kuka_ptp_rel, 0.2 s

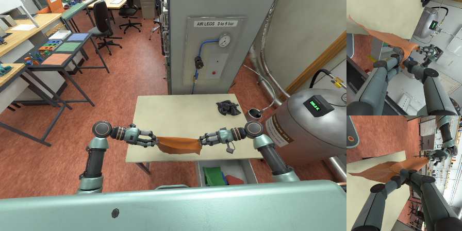R joints -13 34 112 94 -82 -75, 351 -162 1012, 0 88 -47, 8 47 88, 0, tips 0 -5 146, 12 -1 145, -12 6 149. L joints -6 12 115 75 -97 127, 364 74 1033, -5 -88 -47, 32 -46 83, 0, tips 0 4 145, 12 -1 147, -12 -2 147. Torso joints 837. Base. Head -3 55. Camera 123 -4 1588, 57 -3 -82, -5 -100 0

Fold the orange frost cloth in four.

R: PTP_REL {A1 2.23, A2 -3.58, A3 -5.25, A4 -2.66, A5 -1.69, A6 -2.95}
L: PTP_REL {A1 1.69, A2 -1.49, A3 -5.97, A4 -1.80, A5 0.87, A6 -3.98}
